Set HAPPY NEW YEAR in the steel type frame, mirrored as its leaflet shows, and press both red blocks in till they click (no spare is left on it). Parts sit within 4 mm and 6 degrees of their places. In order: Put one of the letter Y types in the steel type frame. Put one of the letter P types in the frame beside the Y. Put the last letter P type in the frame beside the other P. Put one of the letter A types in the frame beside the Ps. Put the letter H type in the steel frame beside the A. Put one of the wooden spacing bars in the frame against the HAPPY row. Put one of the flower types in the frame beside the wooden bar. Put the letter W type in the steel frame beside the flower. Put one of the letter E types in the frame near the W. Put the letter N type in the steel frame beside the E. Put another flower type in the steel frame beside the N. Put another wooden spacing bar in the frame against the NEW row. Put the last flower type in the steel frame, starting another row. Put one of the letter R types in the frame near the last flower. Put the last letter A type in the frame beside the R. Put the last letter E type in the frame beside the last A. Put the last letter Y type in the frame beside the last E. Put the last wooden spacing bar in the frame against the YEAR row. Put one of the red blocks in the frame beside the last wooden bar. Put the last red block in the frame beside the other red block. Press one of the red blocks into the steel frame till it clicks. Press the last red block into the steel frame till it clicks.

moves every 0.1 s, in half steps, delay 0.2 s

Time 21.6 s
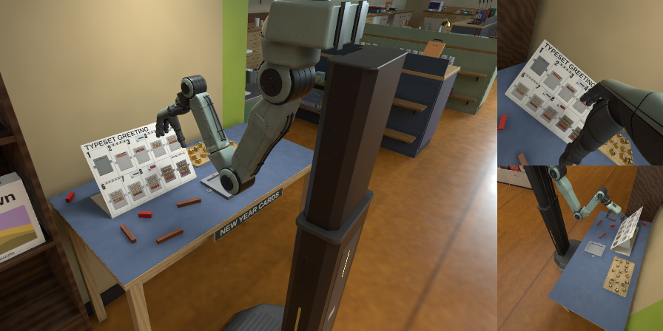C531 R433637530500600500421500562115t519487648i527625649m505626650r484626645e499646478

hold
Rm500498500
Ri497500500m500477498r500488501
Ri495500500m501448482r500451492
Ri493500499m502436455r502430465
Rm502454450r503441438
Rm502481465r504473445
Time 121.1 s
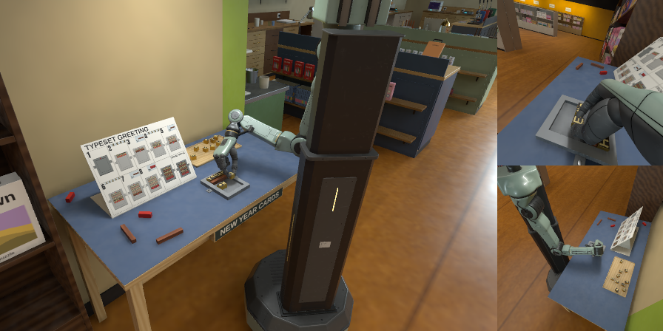C531 R491692556526591469430495429005t520540648i521573650m508554576r487552567e570653560

hold
R500500500
R500508500
R500518500
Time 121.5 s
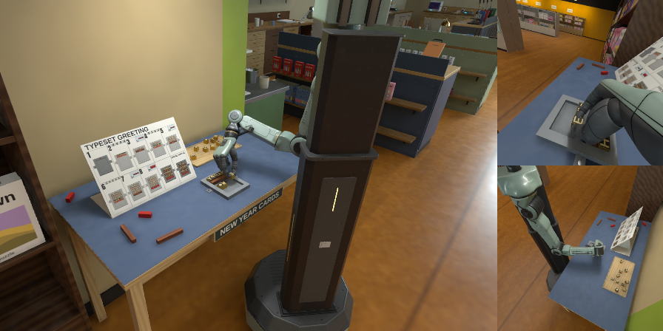C531 R491692556526591469430495429005t520540648i521573650m508554576r487552567e570653560

R500522502500498500500
R500522502
R500514500
hold
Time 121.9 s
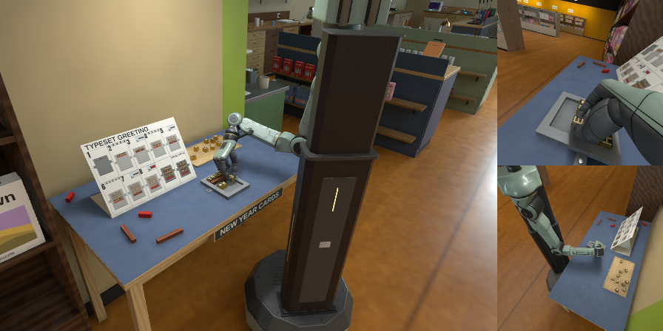C531 R491696556526591469431495428005t520540648i521573650m508554576r487552567e570653560

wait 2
R500500500t501507498i501494498
Rt500501500i500499500
Rt500499500i500501500
R500500500
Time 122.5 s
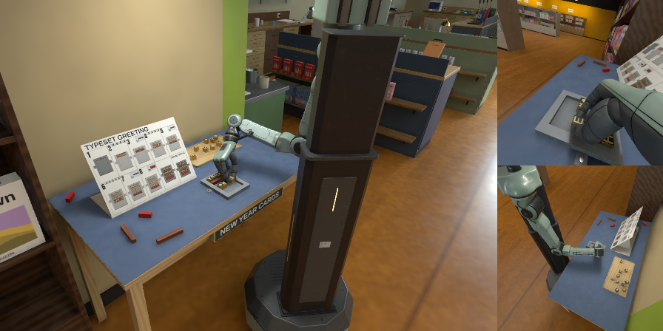C531 R491697556526591469431495428005t520539649i521574650m508554576r487552567e570653560

Rt500499500
R500498502t500499500i500501500
R500484502t500495500i499504500
R500470502t500492500i499506500m500499506r500498505
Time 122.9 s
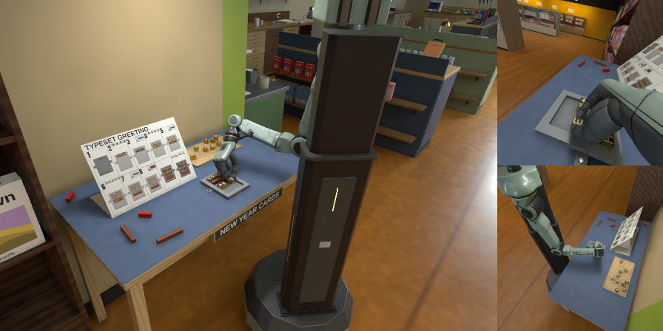C531 R491697556526591469431495428007t520538649i521576650m508554576r487552567e570653560

R498470511502502500500t500494500m500499505r500496508
R494476526502506501500i500501500m500499509r500498509
R488486554506512507500r500499507
R482494580510518508500i500499500m500501505r500500505
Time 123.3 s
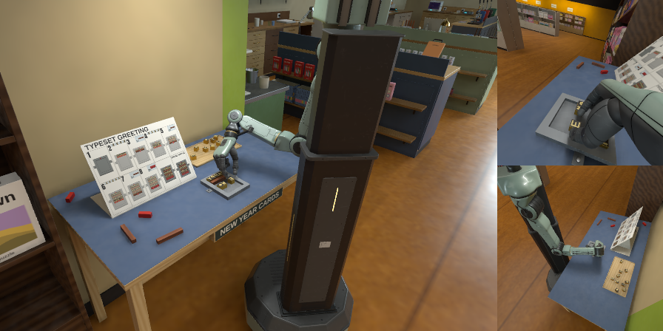C531 R490691559525592470429496430016t520531649i520582650m508552582r487548575e569653560

R478498601512522509500m500500503
R476498616515526513500m500500503
R473498623519528512500t500501500
R471498624521528510500m499500502
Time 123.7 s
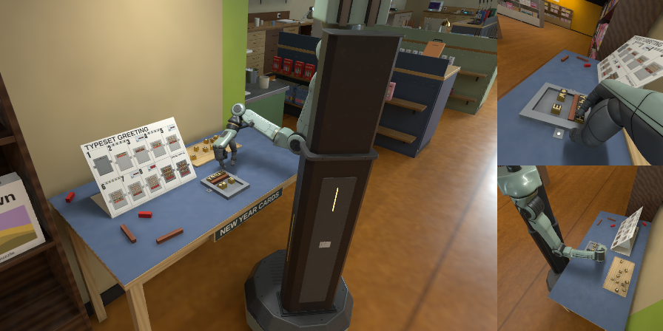C531 R485690581512596474419495442016t520531649i520581650m508552588r487548579e567652565

R473500623521526510500
R471500624521526510500
R471500624521528510500
R471498624522528507500
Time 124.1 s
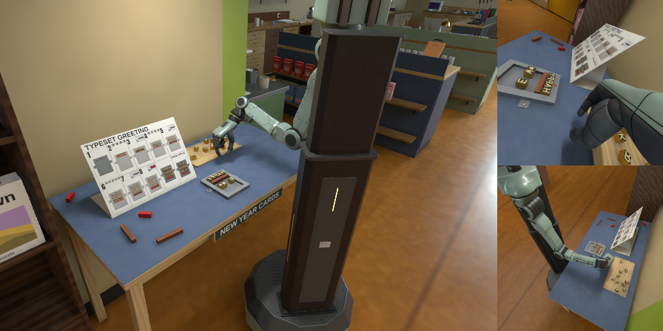C531 R478690609501599487409496459015t520532649i520581650m508552589r487548579e563650573

R471498622524528507500
R469498622524528507500
R469500622524528505500
R470500620521528503500
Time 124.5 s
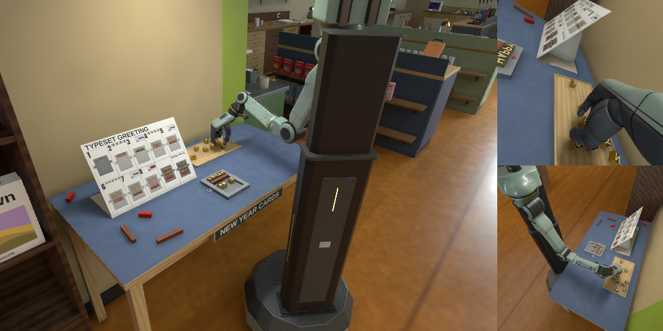C531 R472690637495600502402496479015t520532649i520581650m508552589r487548579e558646582

R473500607521526503500
R476502590519520502500
R483510561515514501500
R490516537511510502500
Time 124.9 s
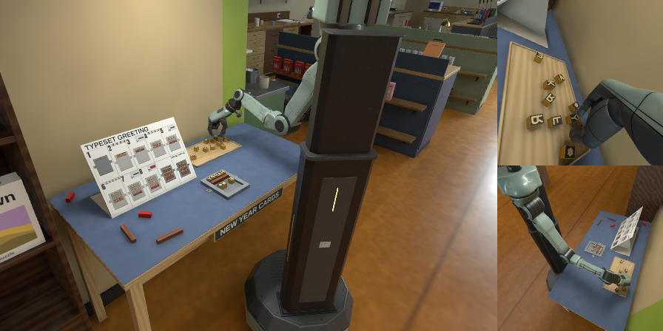C531 R466691661496599517400496497015t520532649i520581650m508552589r487548579e553641591

R493514516
hold
R500500498
hold
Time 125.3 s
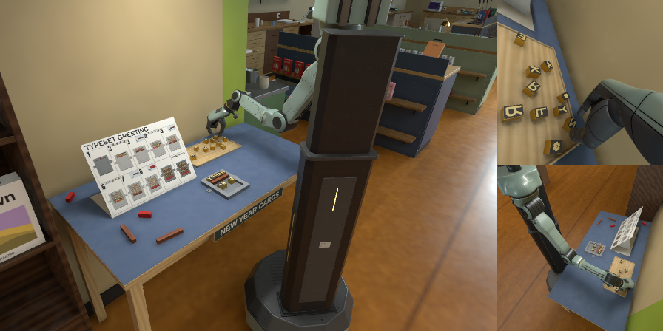C531 R464693667496598521400496501015t520532649i520581650m508552589r487548579e551640592

R500502500
R500514500
R498526500
R498526500
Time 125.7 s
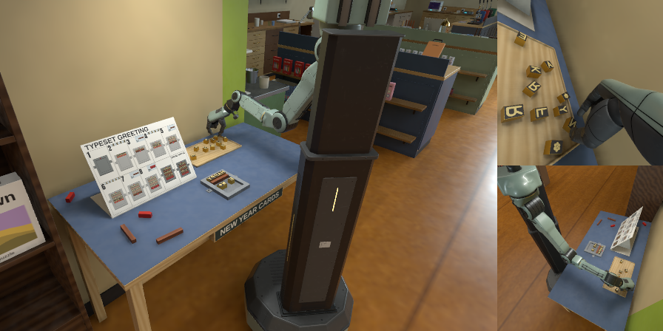C531 R464694667496598521400496501015t520532649i520581650m508552589r487548579e551640592

R500516502500502500500
R502508500
hold
hold
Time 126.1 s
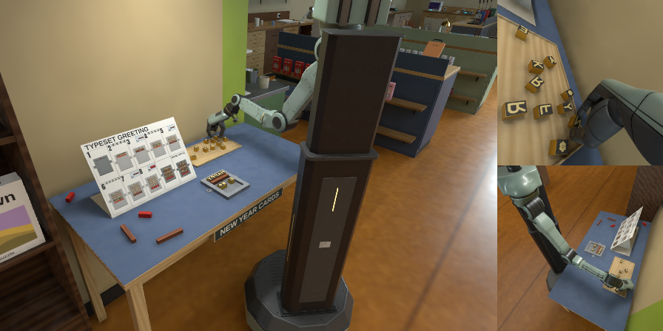C531 R464698667496598521400496502015t520532649i520581650m508552589r487548579e551640592

hold
Rt500503500i500497500
Rt500504500i501496500
R502500500t500504500i501495500
Rt499499500i500495500
Rt500499500i499500500
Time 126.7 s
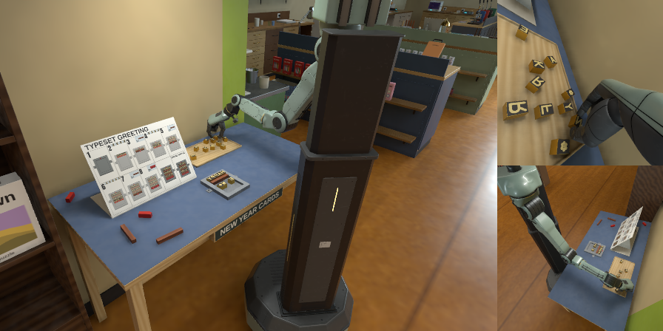C531 R464698667496598521400496502011t520535649i521578650m507552589r487548579e551640592

Rt500505499i500495499m500501499r500500499
Rt501512497i501491497m501500496r500500496
R500496502t501514496i502487496
R500482500m500500496r500500496
R500466500t501513497i502487497m500500496r500500497
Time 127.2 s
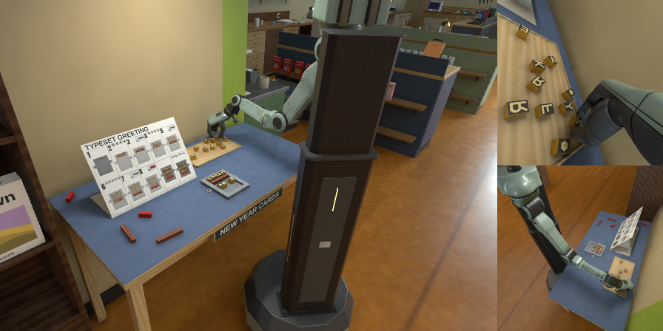C531 R465698667496598521400496502008t520536648i521576650m508552586r487548576e551640592

R503458493i502487496m500500496r500500497
R505458485500502500500m500500496r500501497
R510472463500508500500m500500496r500501497
R516490437500514500500
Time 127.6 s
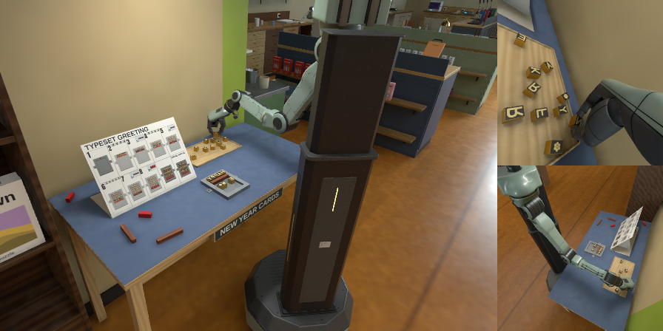C531 R465690665496598522400496503009t519536648i521575650m508552581r487549572e552641591

R524500408500518498500m500500497r500501497
R530500390500522498500
R534500379500524500500m500501498r500501498
R537502375500524500500
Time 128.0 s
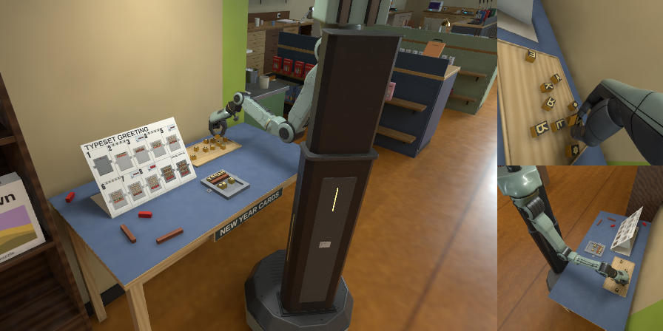C531 R470689646500598522401496516009t519536649i521575650m508553578r487550569e561649575

R536502373498524500500m500501498r500501499
R534500373498526500500
R532500380500524498500
R531502386500522498500
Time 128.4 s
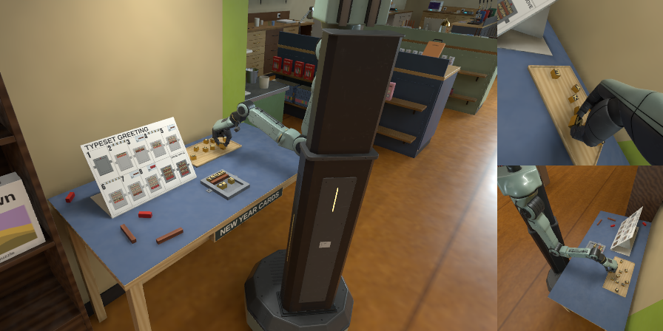C531 R478689618503598521406495535009t519536649i521575650m508554576r487551568e578654556

R529502393498522499500
R527502402498520500500
R525502406498518500500
R525502406498518499500
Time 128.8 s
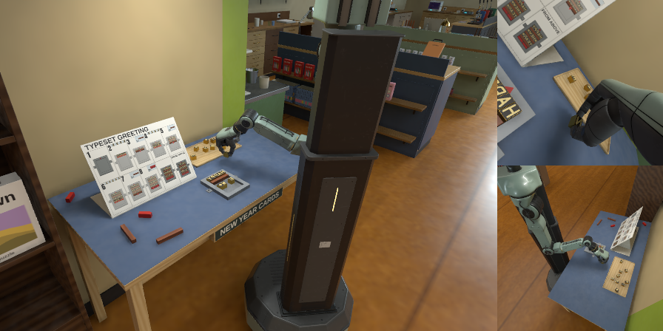C531 R485689595506598521414495550009t519536649i521575650m508554575r487551567e591654550

R524502408500518498500
R524502410500518498500
R522502411498518499500
R521504413498518499500
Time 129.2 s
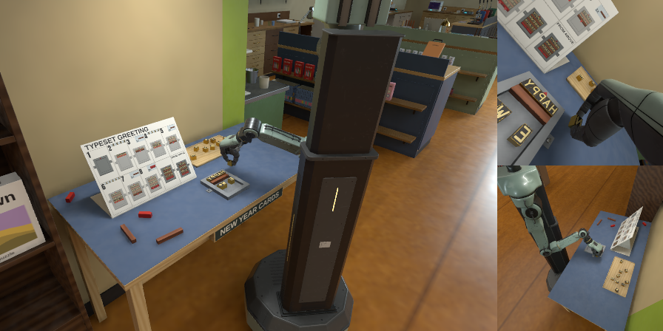C531 R491689574509598520422494562009t519536649i521575650m508554575r487551567e596653553

R518510434497512497500
R511516458497508497500
R504512481
hold
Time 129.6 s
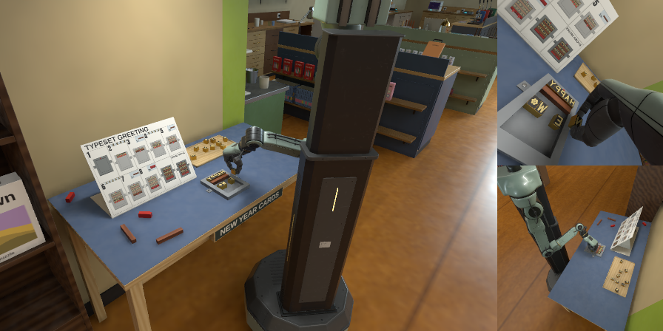C531 R495691560511598519428495570009t519536649i521575650m508554575r487551567e594654555

hold
R500510500
R500516500
R500518500t502514496i502489497
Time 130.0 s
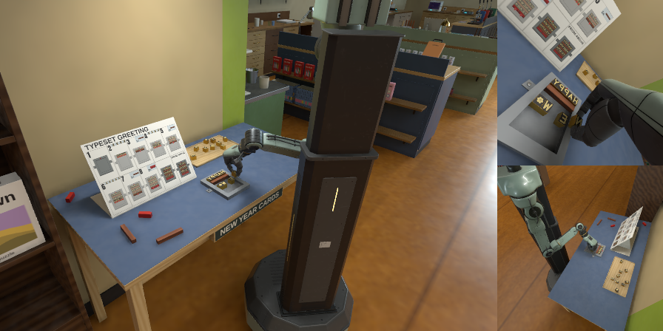C531 R495692559512598518429495570009t519536649i521575650m508554575r487551567e594654555

R500514498498498500500
R494508493
R491502488500500500500
R486498483
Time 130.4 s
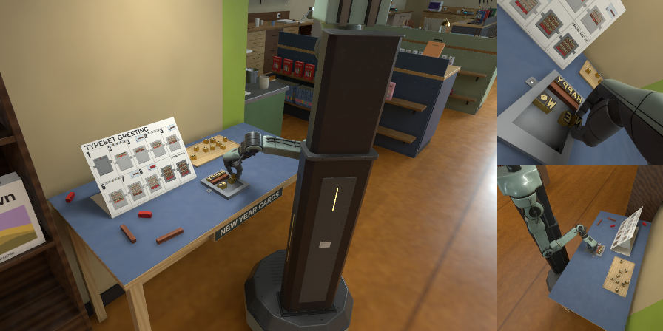C531 R495695559512598517428496569009t520536648i521575650m508554575r487551567e594654555

R483498481
R484502483
R487506487
R492512492
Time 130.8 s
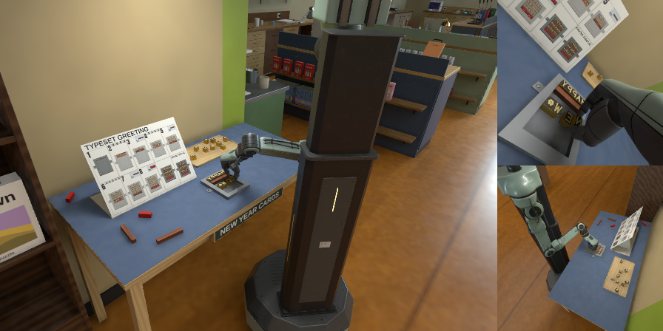C531 R491695555512598518428496570009t520536648i521575650m508554575r487551567e590654554

R495514495
R497510497
R497504497
R497502497
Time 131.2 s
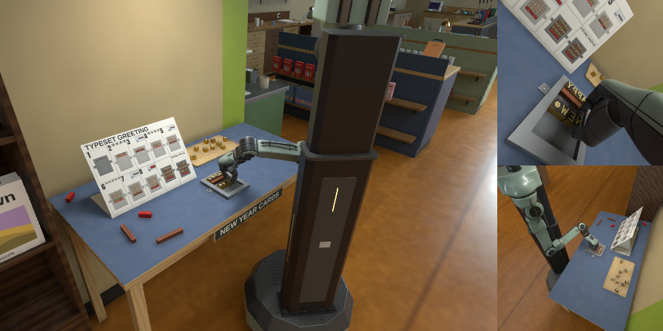C531 R490698554512598518428496570009t520536648i521575650m508554575r487551567e588654554

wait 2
Rt502510497i501491497
R498502499t500503499i500497499
Rt500499500i500501500
hold
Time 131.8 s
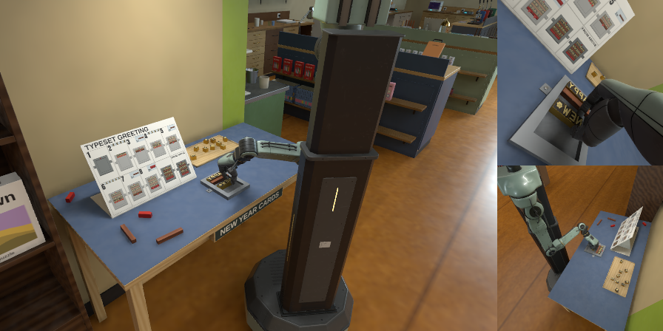C531 R490698553512598518428496570009t519536648i521576650m508554575r487551567e588654554

Rt501499500i500501500
R500498500
R502486500t501497500i500503500
R500472502t501496500i500504500
R498464509t500497500i500503500
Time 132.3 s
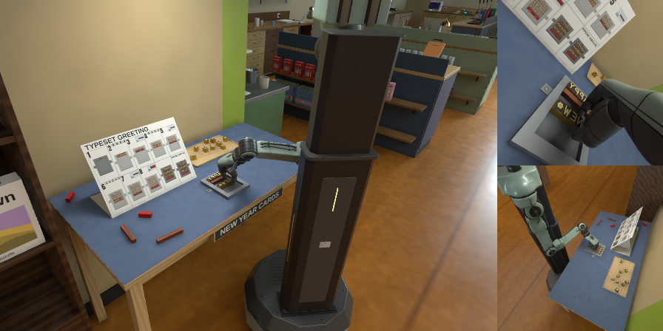C531 R489698553512598518428496570013t519534648i521578650m508554575r487551567e588654554

R494466518501498498500m500499506r500498505
R484480539501494498500i499501500m500499507r500497508
R475494561503490497500m500500507r500498509
R468500585505486497500m500500504r500499507
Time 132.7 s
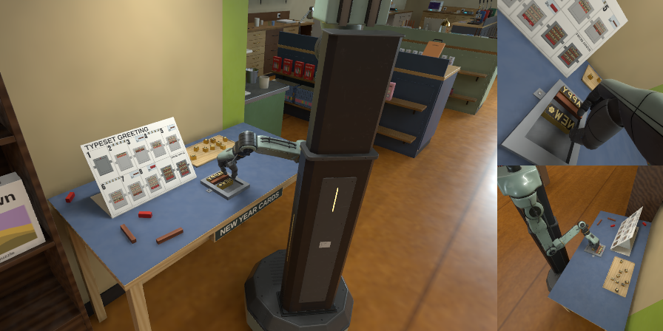C531 R488691556512598518427496568017t520531648i521581650m508553578r487550570e587654553

R462502601505484497500
R456502611505484497500m500500503r500500502
R455500615508482498500r500500501
R455500617508482498500m499500503
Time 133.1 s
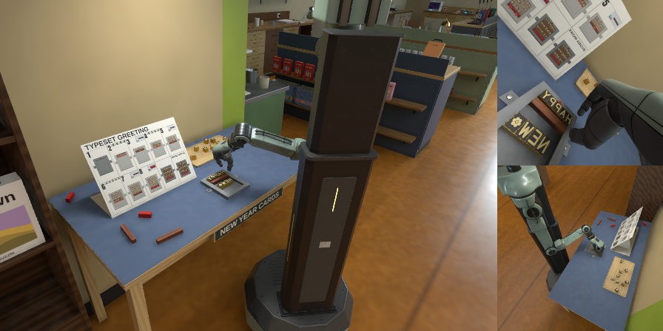C531 R481691576513597522420497560018t520530648i520582650m508553584r487548579e583654552

R455500617508482498500m499500503
R455500617508482500500
R455500617508482500500m500500503
R455500617508482498500m500500502
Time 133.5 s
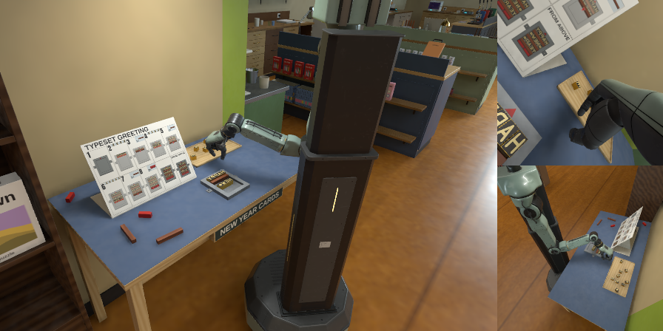C531 R471691602513595528413497549018t520530648i520582650m508552587r487548579e572653555

R455500617510482498500
R455500617510482500500
R457500615508482500500
R462500603506484501500
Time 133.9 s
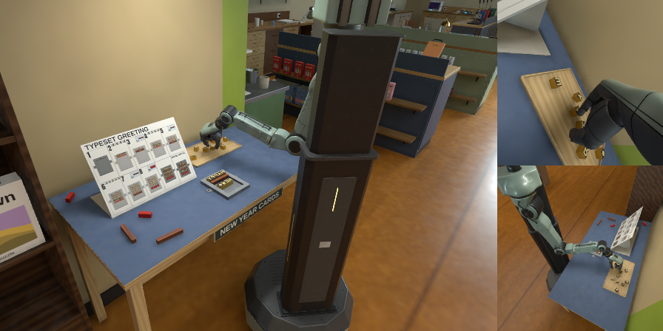C531 R461691628511593534407497536017t520530648i520582650m508552589r487548579e559650565

R467502588506486501500
R475510561504490501500
R486516536502494501500
R493514516
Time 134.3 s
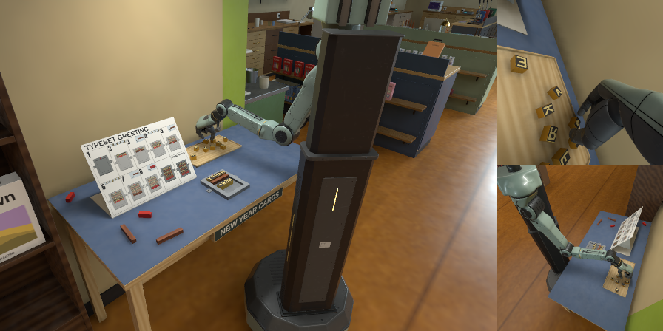C531 R453692650507592539403497525017t520530648i520582650m508552589r487548579e549645576

R499506502502498501500
R500500498
hold
hold
